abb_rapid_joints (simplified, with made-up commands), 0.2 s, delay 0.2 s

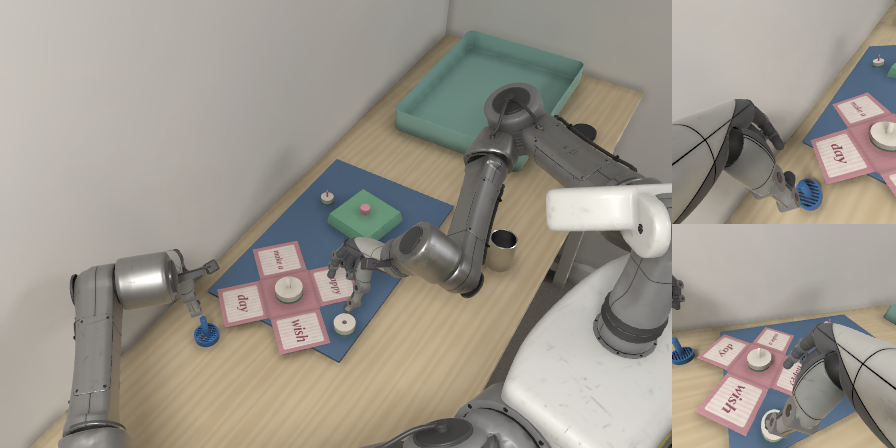R joints 79 40 -94 139 28 -95 154, 515 15 899, 19 41 -89, 91 -41 1, 44, tips 12 10 134, 16 92 135, 7 47 80, -11 44 71. L joints 53 62 -44 89 -99 57 -161, 674 223 908, -8 -24 -97, -95 31 0, 19, tips 16 -26 122, 17 -75 123, 7 -47 81, -11 -43 72. Torso joints 643. Base. Camera -59 542 1850, 52 -47 -71, -68 -74 -1
T_ROB_R: MoveAbsJ [79.4,39.6,-93.8,139.4,28.1,-95.1,154.1], v10, fine, tool0;
T_ROB_R: g_MoveTo 43.5;
T_ROB_R: Set_thumb [11.9,9.7,133.9];
T_ROB_R: Set_index [16.3,91.5,135.2];
T_ROB_R: Set_middle [6.9,47.3,80.0];
T_ROB_R: Set_ring [-10.7,43.8,70.8];
T_ROB_L: MoveAbsJ [53.1,62.2,-43.9,89.1,-98.9,57.4,-161.1], v10, fine, tool0;
T_ROB_L: g_MoveTo 19.0;
T_ROB_L: Set_thumb [15.6,-25.9,122.2];
T_ROB_L: Set_index [17.3,-75.3,123.4];
T_ROB_L: Set_middle [6.8,-46.9,80.6];
T_ROB_L: Set_ring [-10.7,-43.5,71.7];
Set_torso [642.6];
Set_base [0.0,0.0,0.0];

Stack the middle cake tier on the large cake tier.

T_ROB_R: MoveAbsJ [76.9,38.6,-97.6,141.4,23.6,-97.0,155.7], v80, fine, tool0;
T_ROB_R: g_MoveTo 44.0;
T_ROB_R: Set_thumb [11.7,9.5,133.9];
T_ROB_R: Set_index [16.3,90.9,135.2];
T_ROB_R: Set_middle [6.9,47.3,80.1];
T_ROB_R: Set_ring [-10.7,43.6,70.2];
T_ROB_L: MoveAbsJ [53.2,62.3,-43.9,89.1,-98.9,57.4,-161.1], v10, fine, tool0;
T_ROB_L: g_MoveTo 19.2;
T_ROB_L: Set_thumb [15.3,-26.1,122.2];
T_ROB_L: Set_index [17.4,-74.9,123.2];
T_ROB_L: Set_middle [6.5,-47.0,81.0];
T_ROB_L: Set_ring [-10.7,-43.5,71.8];
